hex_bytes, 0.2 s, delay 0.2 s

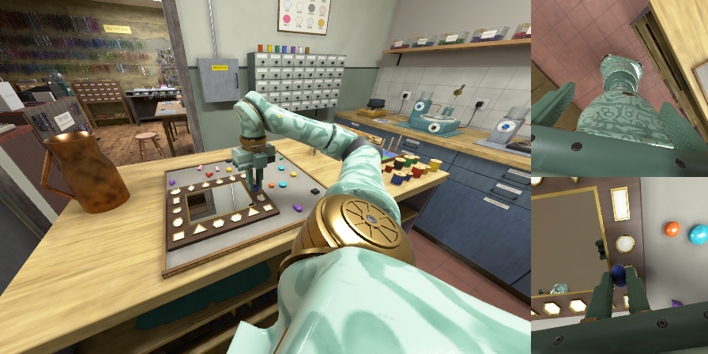R -32 298 440, -1 100 1, 86 0 51, 18. L -294 35 -66, 0 100 0, 38 0 92, 110. Base. Head -68 32. Camera 1427, 0 52 85, 100 0 0

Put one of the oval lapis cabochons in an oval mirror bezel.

7DE80985780880A828FF5800800800800800800000800800800800800
